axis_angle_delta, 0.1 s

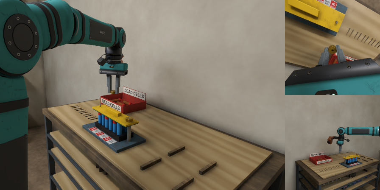R 670 -28 155, 0 0 -100, 6 100 0, 24. Base. Camera -169 -297 377, 95 16 -26, 18 -98 5

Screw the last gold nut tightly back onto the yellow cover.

position: -1.3 0.7 0.0; rotation: 0.00 0.00 1.00 34.5; gripper: 1.4
base: 0.0 0.0 0.0
